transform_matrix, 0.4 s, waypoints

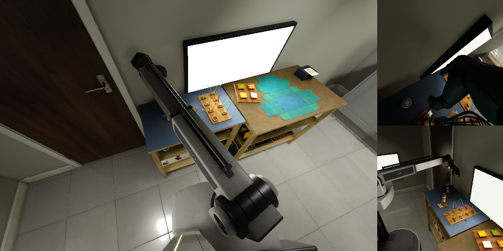R 834 295 251, 4 -3 -100, 69 -73 5, 36, tips 15 9 122, 15 86 123, 6 36 86, -8 31 78, -18 32 70. Base. Camera 25 167 892, 55 -4 -84, -8 -100 0
matrix: 0.726 0.686 0.038 0.834 0.687 -0.726 -0.027 0.295 0.009 0.045 -0.999 0.251; gripper: 0.036; thumb: 0.015 0.009 0.122; index: 0.015 0.086 0.123; middle: 0.006 0.036 0.086; ring: -0.008 0.031 0.078; little: -0.018 0.032 0.070
base: 0.000 0.000 0.000

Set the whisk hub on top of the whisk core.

matrix: 0.697 0.713 0.070 0.832 0.715 -0.699 -0.001 0.312 0.048 0.051 -0.998 0.146; thumb: 0.016 0.009 0.122; ring: -0.008 0.031 0.077; little: -0.018 0.033 0.071
